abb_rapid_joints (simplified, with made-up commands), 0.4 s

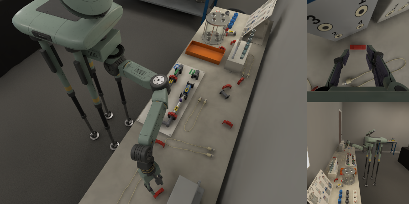R joints 12 102 96 73 96 76 -59, 716 -502 92, 33 -17 -93, -46 -89 -1, 48. Torso joints 618. Base. Camera 805 -709 1080, -25 53 -81, 91 41 -1
MoveAbsJ [11.7,101.8,96.0,73.4,95.8,76.4,-59.2], v10, fine, tool0;
g_MoveTo 48.1;
Set_torso [618.5];
Set_base [0.0,0.0,0.0];

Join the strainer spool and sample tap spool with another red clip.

MoveAbsJ [11.5,101.5,96.2,73.8,96.2,75.9,-59.4], v10, fine, tool0;
